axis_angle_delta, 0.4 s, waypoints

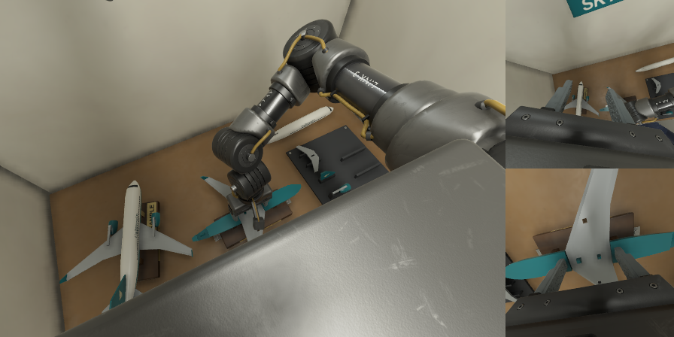R 328 -126 94, 0 0 -100, -4 100 0, 87. L 485 18 638, 50 5 -87, -37 -89 -26, 62. Base. Head -26 61. Camera 110 -29 765, 44 -21 -87, -44 -90 0

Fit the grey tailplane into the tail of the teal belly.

right position: 1.2 -3.2 3.2; rotation: -0.23 -0.97 0.01 2.6; gripper: 5.0
left position: 0.0 0.0 0.0
base: 0.0 0.0 0.0
